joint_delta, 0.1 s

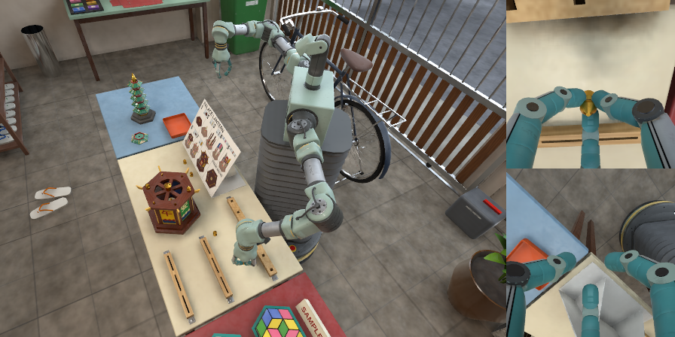R joints 101 58 -90 99 -125 122 37, 484 -348 305, 0 0 -100, -80 60 0, 34, tips 0 -25 146, 21 12 147, -22 12 146. L joints 72 108 -109 110 -115 63 139, 184 588 69, 0 0 -100, -89 46 0, 9, tips 0 10 146, 12 -7 146, -11 -7 146. Torso joints 391. Base. Camera 149 1103 1241, 5 -65 -76, -99 -15 7

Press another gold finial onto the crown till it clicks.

R501499500498500501499501i500500500m500500500 L495513622532493636463491t500485491i480512488m519511487 T499 B500500500
